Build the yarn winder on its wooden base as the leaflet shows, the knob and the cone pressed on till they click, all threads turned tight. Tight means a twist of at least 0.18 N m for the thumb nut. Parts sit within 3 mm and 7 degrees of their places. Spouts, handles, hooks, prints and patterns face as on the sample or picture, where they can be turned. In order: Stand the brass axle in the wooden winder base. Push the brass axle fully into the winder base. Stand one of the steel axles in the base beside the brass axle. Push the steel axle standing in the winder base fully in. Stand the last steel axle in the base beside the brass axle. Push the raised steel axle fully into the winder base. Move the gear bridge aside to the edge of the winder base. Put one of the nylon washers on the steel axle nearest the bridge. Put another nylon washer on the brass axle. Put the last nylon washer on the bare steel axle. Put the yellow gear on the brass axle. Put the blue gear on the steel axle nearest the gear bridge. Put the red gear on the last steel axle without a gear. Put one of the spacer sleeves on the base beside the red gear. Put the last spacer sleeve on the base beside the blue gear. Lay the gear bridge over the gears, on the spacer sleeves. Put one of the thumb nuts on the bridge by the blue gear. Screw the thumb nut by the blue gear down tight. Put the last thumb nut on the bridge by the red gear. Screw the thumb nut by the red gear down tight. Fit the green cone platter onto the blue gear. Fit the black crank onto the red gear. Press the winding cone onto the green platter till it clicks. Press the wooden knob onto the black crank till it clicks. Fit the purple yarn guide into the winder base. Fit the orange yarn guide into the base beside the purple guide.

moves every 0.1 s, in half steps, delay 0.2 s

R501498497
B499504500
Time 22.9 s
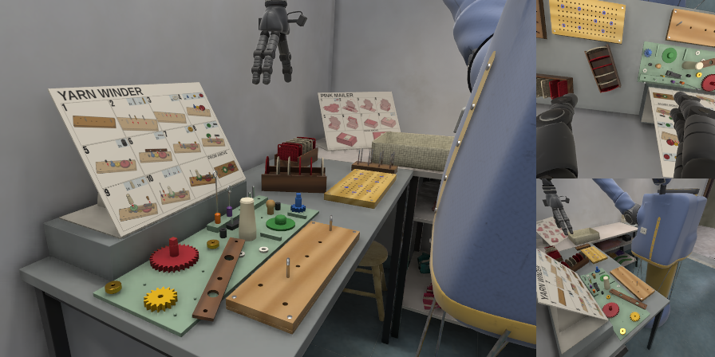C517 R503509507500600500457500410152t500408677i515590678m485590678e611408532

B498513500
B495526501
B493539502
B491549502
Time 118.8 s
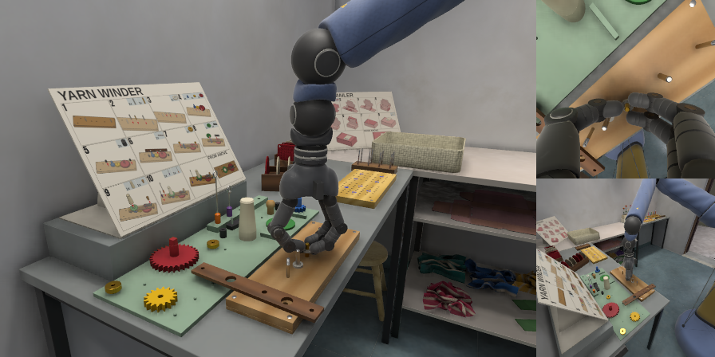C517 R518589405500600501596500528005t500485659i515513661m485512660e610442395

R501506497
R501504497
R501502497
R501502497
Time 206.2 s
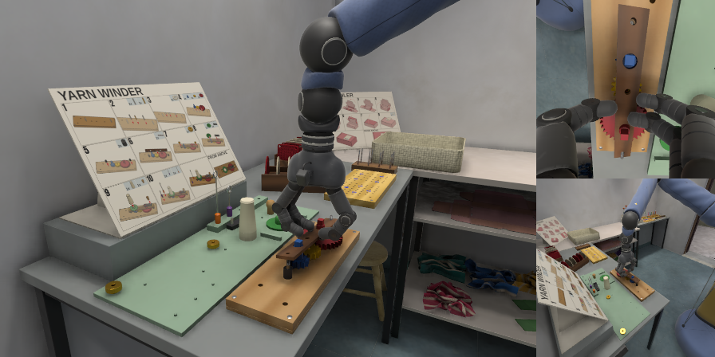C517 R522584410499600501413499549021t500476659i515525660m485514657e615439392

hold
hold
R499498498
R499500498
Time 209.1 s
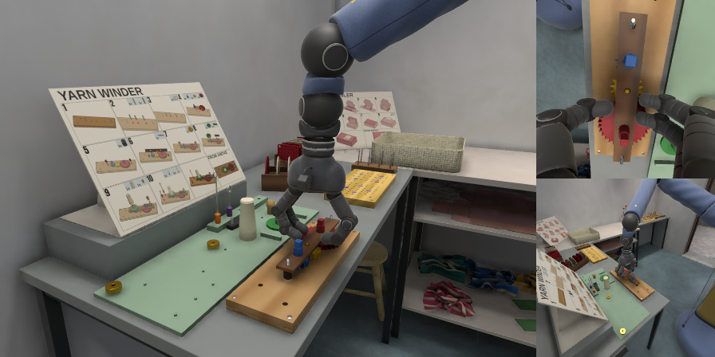C517 R522586410499600501412498548034t500470659i515528660m485526659e615440393

R454446481502480499500t500504500i500495499m500496500e463468493
R430458476502472499500t500505500m500495500e435470499
R415476469500466500500i500495500e416478505
R413492469498462501500t500503500i500496500m500496500
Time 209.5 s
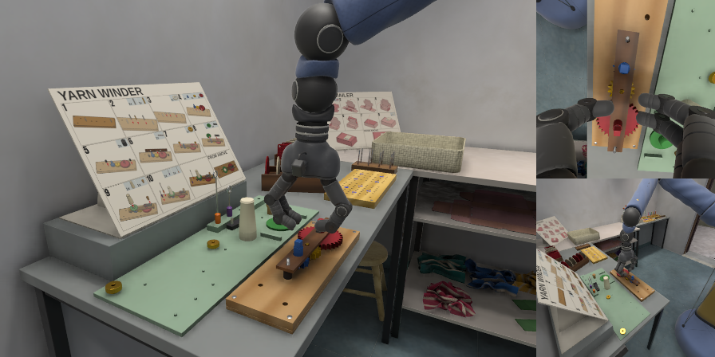C517 R517578408499600502409498542032t500472659i515527660m485527660e612435391

R420496471498462501500t500502500
R427498473498462501500t500500499m500499500
R429496472501462502500t500501500m500499500
R430498474501462502500i500499500m500499500
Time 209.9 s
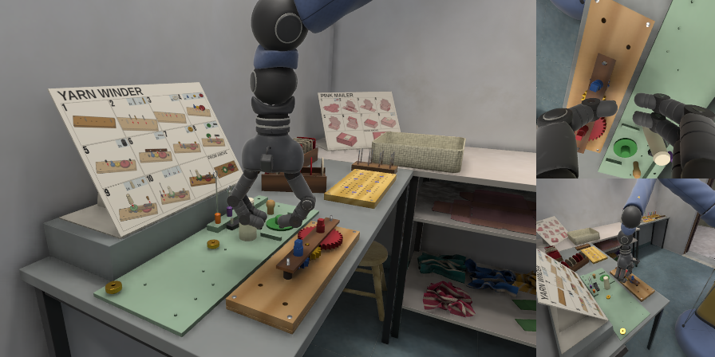C517 R499575402499600501401499516022t500477659i515521660m485521660e593430391

R432498475501462502500i500500501
R433498477499464503500i500500501e425488489
R434498474499464503500e426488486
R432498475501462502500i500500499e431502495
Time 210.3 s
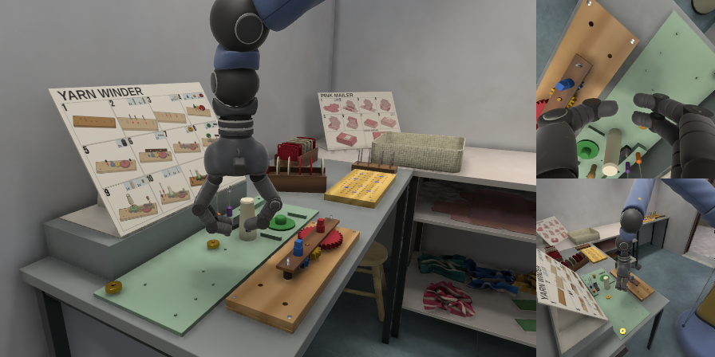C517 R483576397500600501401500488020t500478659i515520660m485520660e576426390

R432498475500462500500i500500499e443524509
R432498475500462500500e448532514
R430500476501462502500e448536514
R427498473501462502500e441532508
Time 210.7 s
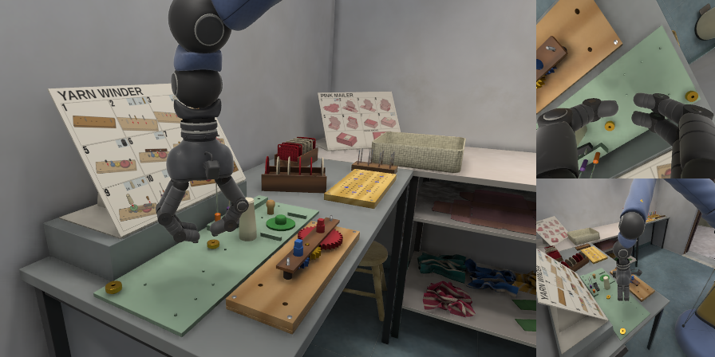C517 R468576391500600500408500461020t500478659i515520660m485520660e561425388

R422498470500462500500e436534506
R417502468500464500500e429540506
R415510469501464502500e425542501
R423524472501468502500e422534492
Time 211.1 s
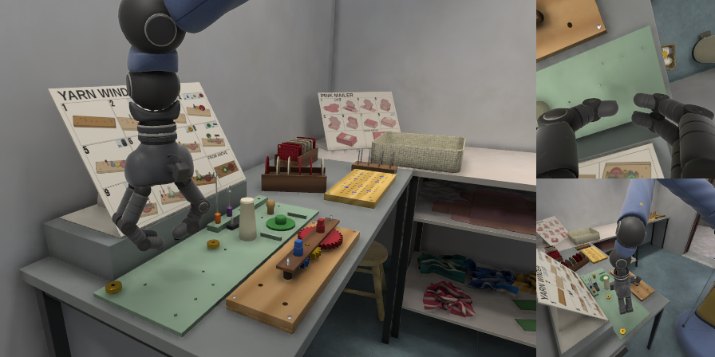C517 R453576386500600500423500437020t500478659i515521660m485520660e548431389

R437536477501474502500
R462538485501484502500
R484532491501492502500
R499516496
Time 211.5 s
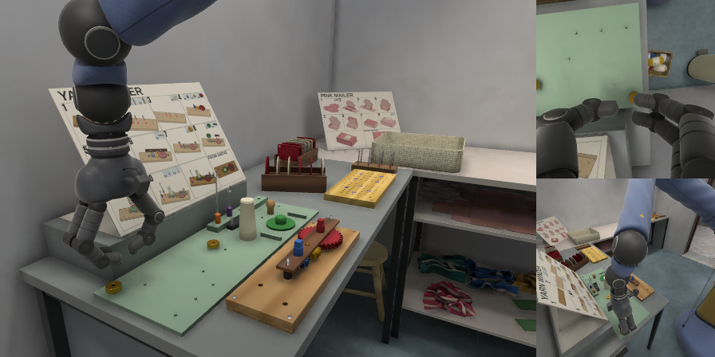C517 R436582380500600500440500420020t500478659i515521660m485520660e532437387

hold
hold
R501498497500500500500
R501500497
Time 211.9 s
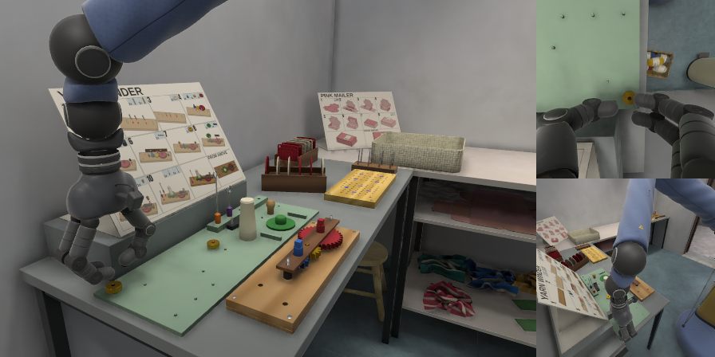C517 R434587380500600500442500418020t500478659i515521660m485520660e528439386

R500514494
R498526490
R500530489
R500522494500498500500
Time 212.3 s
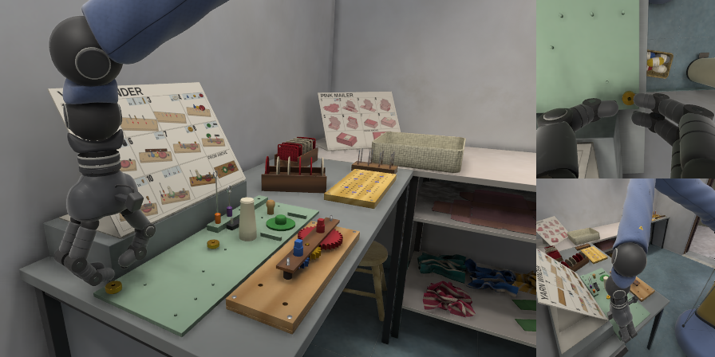C517 R434588379500600500443500418020t500478659i515521660m485520660e528440386

hold
R501500497500500500500
hold
Rt500505500i500495500m500496500
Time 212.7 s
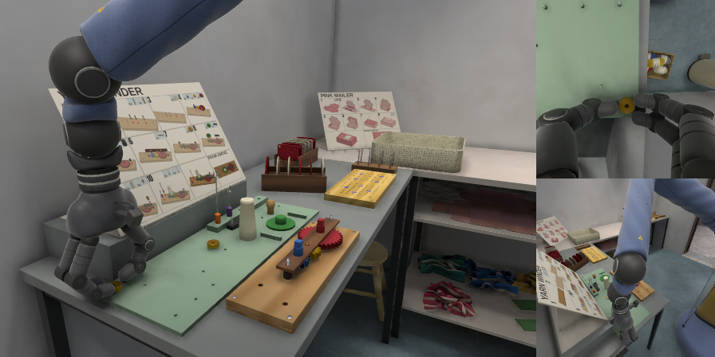C517 R433594378500600500443500418020t500478659i515521660m485520660e525442387

hold
Rt500505500m500496500
Rt500501500i500495500m500499500
Rt500500499i500499500
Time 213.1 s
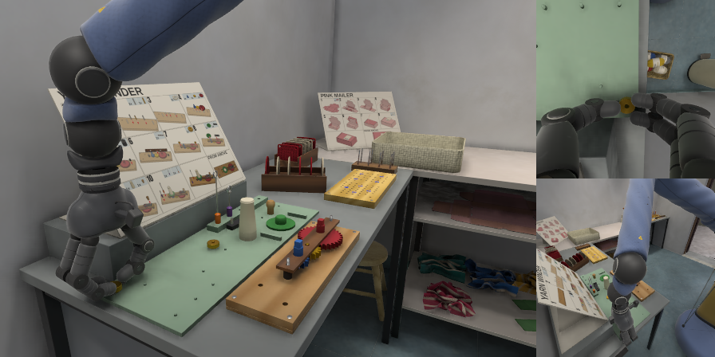C517 R433594378500600499443500418013t500481659i515517660m485517660e525442387

Rt500501498i500498499m500498499
Rt500502498i500498498
hold
Rt500504499m500497499
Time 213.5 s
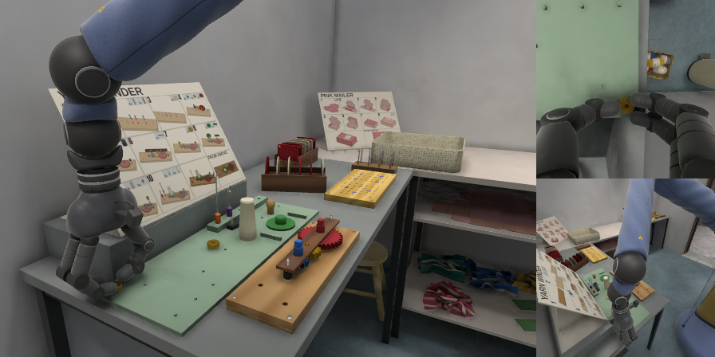C517 R433594378500600499443500418013t500481658i515516660m485517660e525442387

Ri500497499
hold
R501498497
hold
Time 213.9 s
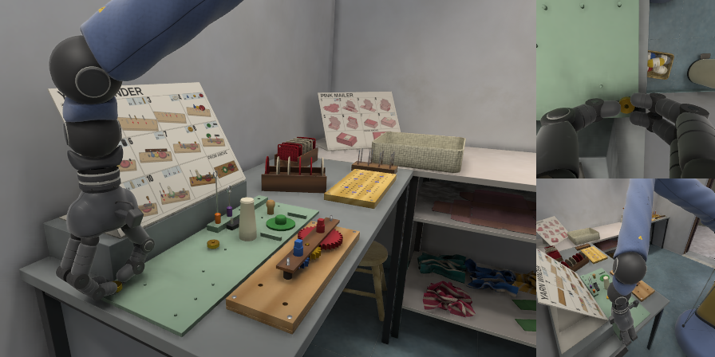C517 R433594378500600499443500418013t500481659i515516660m485517660e525442387

hold
R501486497t500504498m500496498
R506474498500498500500i500496498
R516458498500492500500
R532450500500484500500e542492514
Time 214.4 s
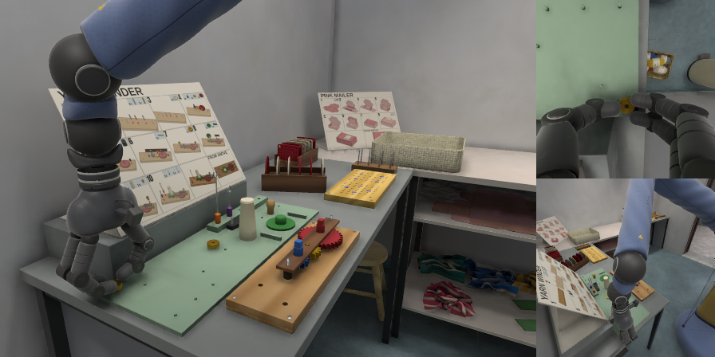C517 R433592378500600499443500418012t500481659i515516660m485517660e525442387

R553448503500474500500e567502530
R575456505500468500500e579496527
R581466503500464500500e576486518
R578476502500462500500e570488514
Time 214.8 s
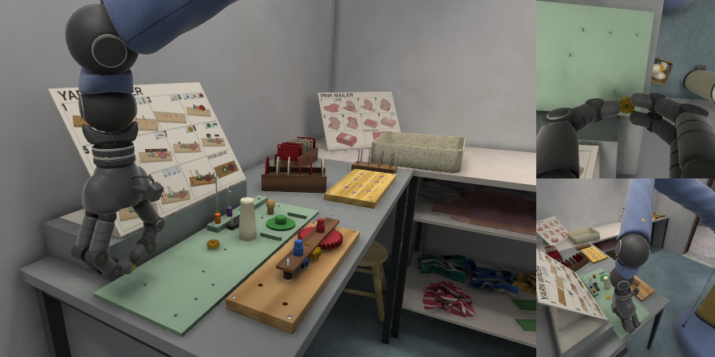C517 R442583379500600499455499411012t500481659i515516660m485517660e536439389

R574482503501462497500e563492512
R571484505501464497500e560494511
R568484504499464498500e561494508
R568486504499464498500
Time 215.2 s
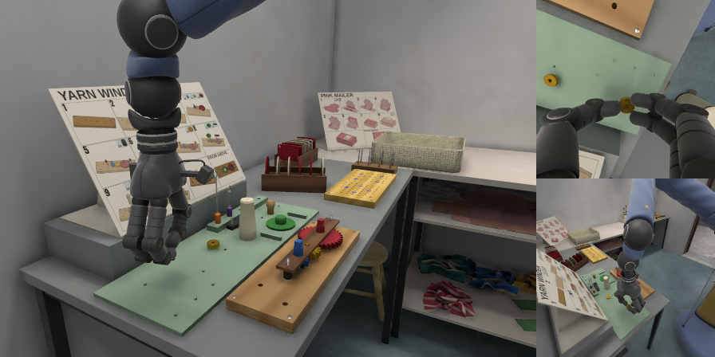C517 R458578380500600500482500402012t500481659i515516660m485517660e552436393

R567486502499464498500
R565484502500464500500
R568484504500464500500
R572484502501462497500
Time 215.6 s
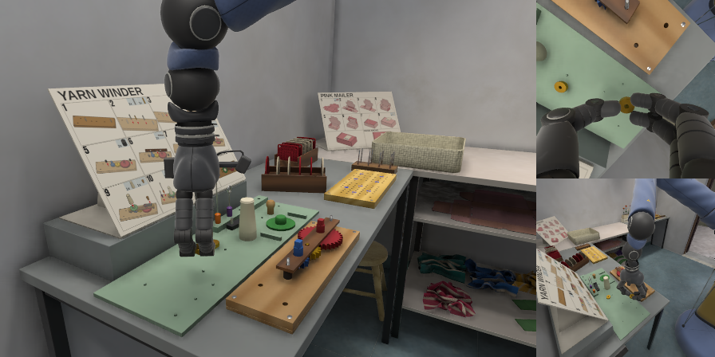C517 R473576382500600499508499400012t500481659i515516660m485517660e567434394

R572484502501462497500
R574486503499464498500
R583490504500464500500
R586496505500464500500
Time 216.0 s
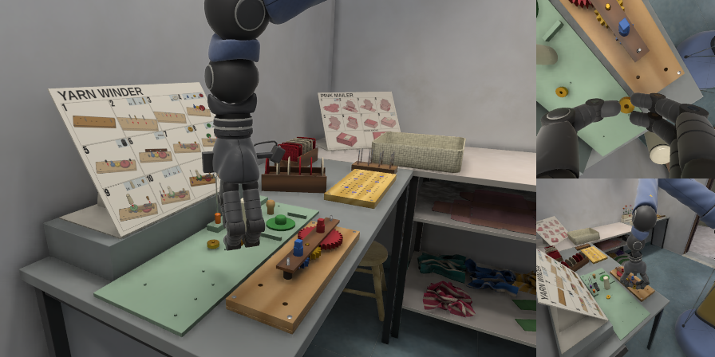C517 R488573383500600500535499406012t500481659i515516660m485517660e582434395

R577512504501470497500
R558528501501476497500
R534534500501486497500
R514528499501494497500
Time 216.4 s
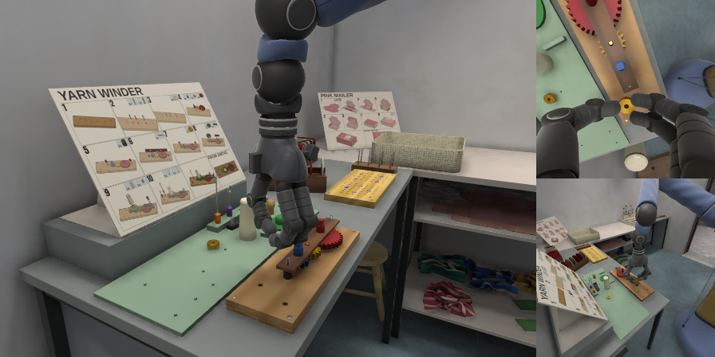C517 R505574385500600499557499418012t500481659i515516660m485517660e601439396

R504514499
hold
R501494497501500502500
R501496497
